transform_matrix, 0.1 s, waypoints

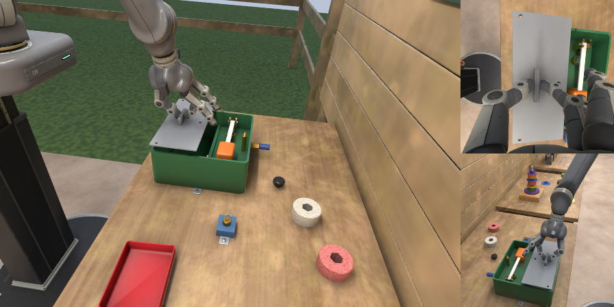R 483 103 171, 11 32 -94, 99 -2 11, 6, tips 0 -16 175, 30 98 175, 0 13 177, -30 97 175. Base. Camera 693 -637 565, -6 82 -58, 99 12 6
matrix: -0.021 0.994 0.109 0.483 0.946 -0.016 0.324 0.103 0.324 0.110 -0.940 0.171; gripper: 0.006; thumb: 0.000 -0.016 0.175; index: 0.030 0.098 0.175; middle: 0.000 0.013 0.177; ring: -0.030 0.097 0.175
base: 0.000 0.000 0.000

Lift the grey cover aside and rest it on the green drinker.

matrix: -0.022 0.994 0.105 0.454 0.946 -0.013 0.325 0.103 0.325 0.106 -0.940 0.170; gripper: 0.000; thumb: 0.000 -0.002 0.169; index: 0.030 0.095 0.176; middle: 0.000 -0.009 0.166; ring: -0.030 0.094 0.176
base: -0.001 0.000 0.000
